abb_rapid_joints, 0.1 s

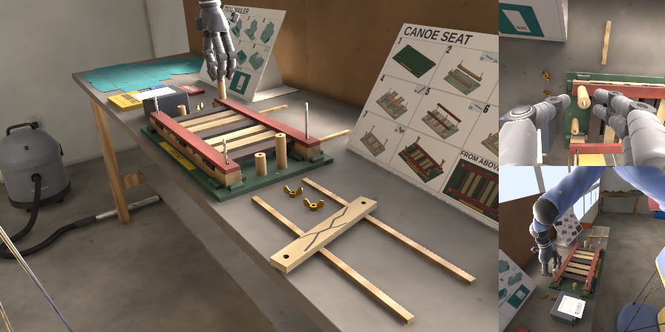R joints 123 -6 -127 85 -56 37 -91, 783 175 953, 0 -6 -100, 1 -100 6, 41, tips 0 -32 177, 15 31 178, -15 31 178. Torso joints 593. Base. Camera 256 -957 1244, 42 80 -43, 86 -50 -8
MoveAbsJ [123.4,-6.2,-127.4,84.6,-55.8,36.6,-90.7], vmax, fine, tool0;
g_MoveTo 40.6;
Set_thumb [0.0,-31.9,176.5];
Set_index [15.2,31.0,178.1];
Set_middle [-15.2,31.4,178.0];
Set_torso [593.3];
Set_base [0.0,0.0,0.0];

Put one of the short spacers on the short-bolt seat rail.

MoveAbsJ [124.7,-5.2,-125.8,84.6,-57.4,37.9,-87.6], vmax, fine, tool0;
g_MoveTo 42.5;
Set_thumb [0.0,-32.7,176.5];
Set_index [15.2,32.3,178.0];
Set_middle [-15.2,32.9,177.9];
Set_base [0.0,0.1,0.0];
